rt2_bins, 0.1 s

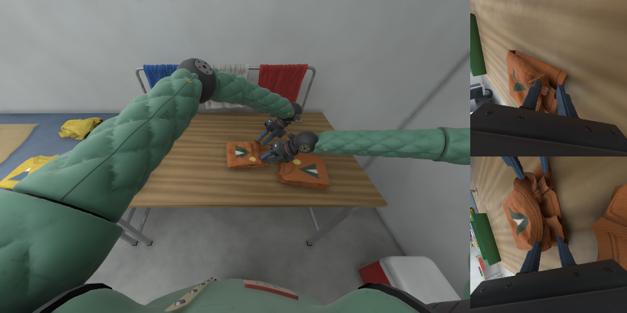R 660 -155 48, 26 61 -75, 0 -78 -63, 32. L 798 -153 45, -14 62 -77, 0 -78 -63, 32. Base. Head 0 46. Camera 145 -7 611, 69 0 -73, 0 -100 0

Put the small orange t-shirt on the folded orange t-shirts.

0 126 122 132 120 128 128 182 130 122 132 120 129 128 181 128 128 128 128 128
